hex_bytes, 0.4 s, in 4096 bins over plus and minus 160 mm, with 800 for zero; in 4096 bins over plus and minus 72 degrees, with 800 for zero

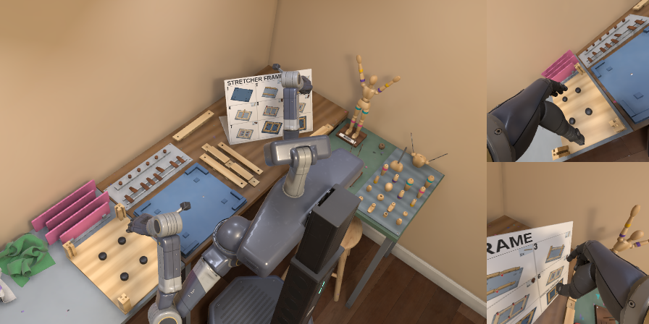R 361 1362 1602, -2 98 22, 70 -14 70, 35, tips 15 13 124, 15 81 125, 6 44 74, -10 40 66, -21 39 59. L -194 1368 830, 0 100 0, 76 0 -65, 96, tips 15 12 123, 21 -106 124, 4 -106 125, -13 -107 122, -28 -104 102. Base. Camera 1571, 7 76 65, 100 -9 0

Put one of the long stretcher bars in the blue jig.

7B07179658697485B6A33800800800800800800800800800800800800800800800800800800800800800000800800800800800800800800800800800800800800800800800800
